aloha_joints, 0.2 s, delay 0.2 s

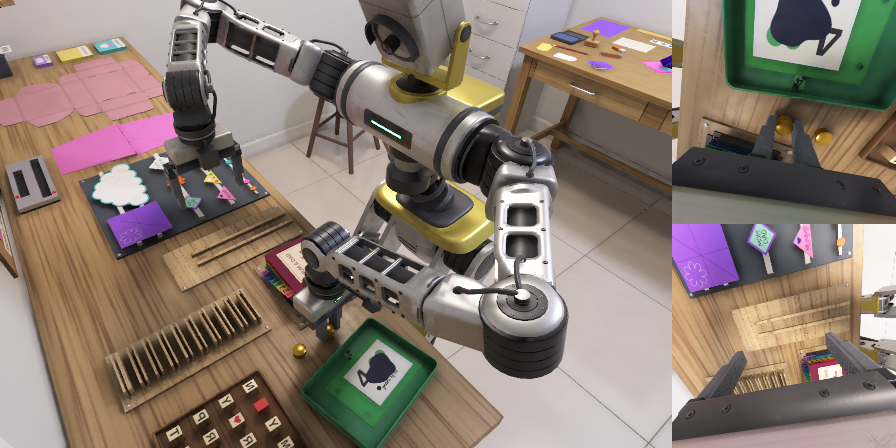R joints 123 52 -113 118 -70 85 -26, 377 -205 157, 0 0 -100, -100 7 0, 110. L joints 92 38 -105 122 -96 77 0, 343 113 17, 0 0 -100, 99 10 0, 23. Torso joints 357. Base. Camera 625 476 697, -47 -56 -68, -77 64 0
[1.614, 0.668, -1.835, 2.137, -1.676, 1.350, 0.007, 0.21, 2.155, 0.906, -1.979, 2.054, -1.229, 1.477, -0.447, 1.00, 0.357, 0.000, 0.000, 0.000]

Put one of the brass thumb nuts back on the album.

[1.698, 0.677, -1.769, 2.161, -1.560, 1.415, 0.166, 0.11, 2.155, 0.906, -1.978, 2.053, -1.229, 1.477, -0.448, 1.00, 0.356, 0.000, 0.000, 0.000]
